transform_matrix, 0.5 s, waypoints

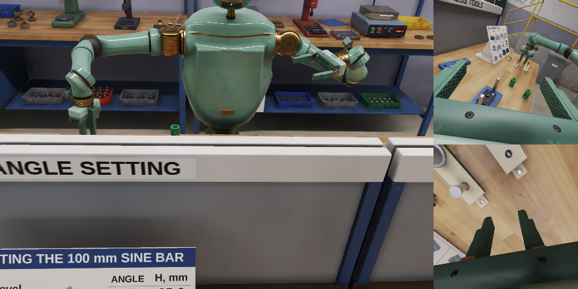R 438 -523 102, 0 -1 -100, -90 44 0, 37. L 423 225 351, 32 -94 -7, -93 -33 13, 110. Base. Camera 1631 -187 806, -84 8 -53, 7 100 4
right matrix: -0.442 -0.897 0.003 0.438 -0.897 0.442 -0.005 -0.523 0.004 -0.005 -1.000 0.102; gripper: 0.037
left matrix: 0.148 -0.935 0.324 0.423 -0.023 -0.330 -0.944 0.225 0.989 0.132 -0.070 0.351; gripper: 0.110
base: 0.000 0.000 0.000

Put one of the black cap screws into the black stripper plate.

right matrix: -0.501 -0.865 0.001 0.386 -0.865 0.501 -0.010 -0.678 0.008 -0.006 -1.000 0.086
left matrix: 0.148 -0.935 0.323 0.423 -0.023 -0.330 -0.944 0.225 0.989 0.132 -0.070 0.351
